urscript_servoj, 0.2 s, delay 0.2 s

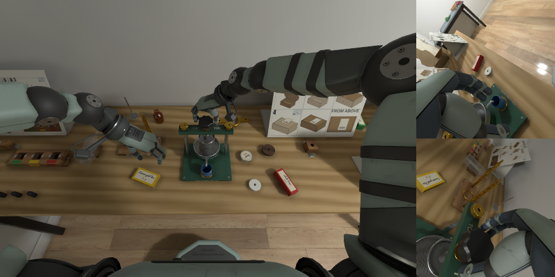R joints 128 10 36 90 2 -26 -61, 534 8 237, 0 -1 -100, 33 94 -1, 56, tips 13 6 105, 20 75 106, 5 74 105, -9 34 55. L joints 153 42 17 123 10 -40 -102, 377 170 250, 0 0 -100, 10 100 0, 46, tips 12 -10 104, 20 -68 105, 5 -69 105, -8 -34 55. Torso joints 821. Base. Head 0 54. Camera 128 1 694, 59 0 -81, 0 -100 0
servoj([2.2421, 0.1777, 0.6223, 1.5692, 0.0407, -0.4515, -1.0679]) # right
rq_move(78) # right
set_thumb([0.013, 0.006, 0.105]) # right
set_index([0.020, 0.075, 0.106]) # right
set_middle([0.005, 0.074, 0.105]) # right
set_ring([-0.009, 0.034, 0.055]) # right
servoj([2.6781, 0.7289, 0.2997, 2.1497, 0.1765, -0.7015, -1.7753]) # left
rq_move(109) # left
set_thumb([0.012, -0.010, 0.104]) # left
set_index([0.020, -0.068, 0.105]) # left
set_middle([0.005, -0.069, 0.105]) # left
set_ring([-0.008, -0.034, 0.055]) # left
set_torso([0.821])
set_base([0.000, 0.000, 0.0000])
set_head([0.0004, 0.9426])

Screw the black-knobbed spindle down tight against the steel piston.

servoj([2.0194, 0.0342, 0.5678, 1.0425, -0.2759, -1.2043, -1.5681]) # right
rq_move(122) # right
set_thumb([0.013, 0.004, 0.105]) # right
set_index([0.020, 0.075, 0.105]) # right
set_middle([0.005, 0.073, 0.105]) # right
set_ring([-0.008, 0.034, 0.056]) # right
servoj([2.6801, 0.7299, 0.2989, 2.1516, 0.1772, -0.7014, -1.7758]) # left
set_thumb([0.013, -0.010, 0.104]) # left
set_middle([0.005, -0.068, 0.105]) # left
set_base([0.000, 0.000, -0.0001])
set_head([0.0014, 0.9396])
